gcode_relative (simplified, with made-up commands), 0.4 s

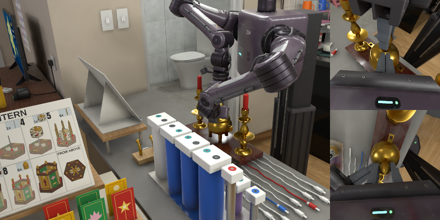R 243 13 190, 0 0 -100, -74 -67 0, 27. L 262 45 163, -43 -74 -52, -87 50 0, 1. Base. Camera 665 1242 733, -13 -91 -39, -98 17 -5

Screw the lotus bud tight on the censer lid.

T1 G91 G1 X0.1 Y0.2 Z0.5 A0.0 B-0.4 C-45.7 S21.4
T2 G91 G1 X0.1 Y-0.5 Z-0.5 A0.0 B0.0 C0.0 S5.3
